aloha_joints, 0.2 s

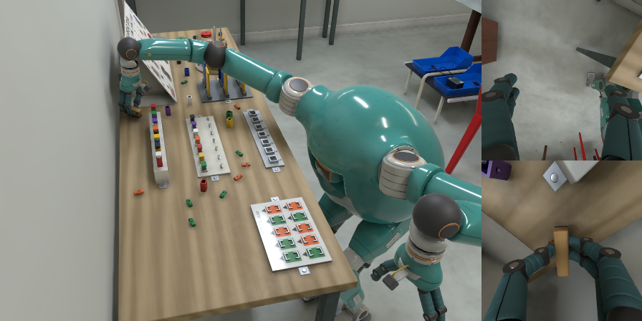R joints 122 95 -74 62 -90 99 140, 568 -586 839, 6 -13 -99, 81 58 -3, 14, tips 0 -15 145, 12 15 146, -12 16 146. L joints 133 123 -69 105 -69 115 -73, 374 494 915, -1 0 -100, 0 -100 0, 126, tips 0 75 145, 12 -74 147, -12 -74 147. Torso joints 229. Base. Camera 883 767 1640, -38 -69 -61, -87 49 0
[2.326, 2.141, -1.205, 1.831, -1.210, 2.007, -1.266, 1.00, 0.000, 0.075, 0.145, 0.012, -0.074, 0.147, -0.012, -0.074, 0.147, 2.137, 1.655, -1.290, 1.085, -1.567, 1.720, 2.443, 0.11, 0.000, -0.015, 0.145, 0.012, 0.015, 0.146, -0.012, 0.016, 0.146, 0.229, 0.000, 0.000, 0.000]

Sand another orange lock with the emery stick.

[2.326, 2.140, -1.204, 1.831, -1.210, 2.008, -1.265, 1.00, 0.000, 0.075, 0.145, 0.012, -0.074, 0.147, -0.012, -0.074, 0.147, 2.117, 1.702, -1.284, 1.201, -1.541, 1.714, 2.514, 0.00, 0.000, 0.009, 0.134, 0.012, -0.005, 0.137, -0.012, -0.004, 0.137, 0.228, 0.000, 0.000, 0.000]
